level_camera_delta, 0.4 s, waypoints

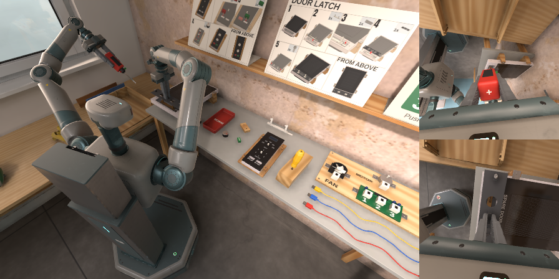R -260 667 1001, 0 100 0, 65 0 76, 11. L -567 519 1126, 66 71 -24, 35 0 94, 42. Base. Camera 1654, 0 72 69, 100 0 0

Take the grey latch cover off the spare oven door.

R560490570500500500489 L500499500500500500490 B500501500
